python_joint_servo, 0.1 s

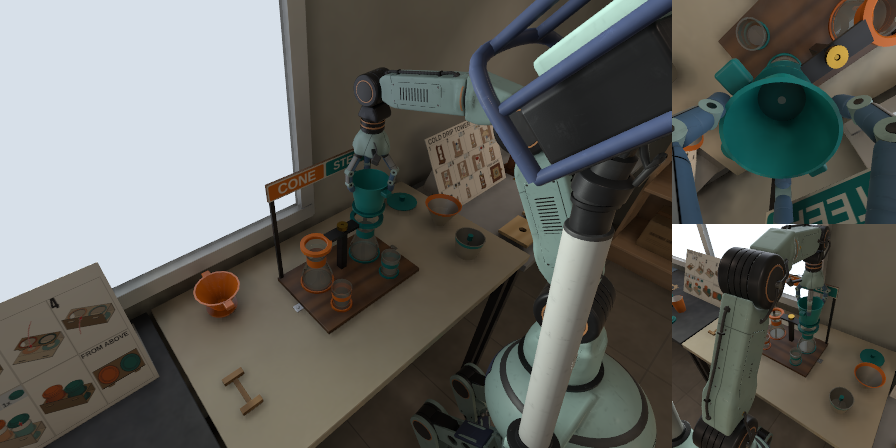R joints -7 14 76 -2 79 -16, 499 55 280, 0 0 -100, 92 39 0, 97, tips 0 -61 147, 48 27 147, -47 26 147. Torso joints 169. Base. Camera -103 675 841, 59 -49 -64, -64 -77 0
arm.servo_j([-0.119, 0.245, 1.321, -0.028, 1.384, -0.277])
arm.gripper.move(0.097)
arm.move_thumb(0.000, -0.061, 0.147)
arm.move_index(0.048, 0.027, 0.147)
arm.move_middle(-0.047, 0.026, 0.147)
torso.move(0.169)
base.move(0.000, 0.000, 0.000)

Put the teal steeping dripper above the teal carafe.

arm.servo_j([-0.121, 0.243, 1.324, -0.028, 1.383, -0.275])
arm.gripper.move(0.082)
arm.move_thumb(0.000, -0.049, 0.147)
arm.move_index(0.032, 0.015, 0.145)
arm.move_middle(-0.031, 0.018, 0.145)
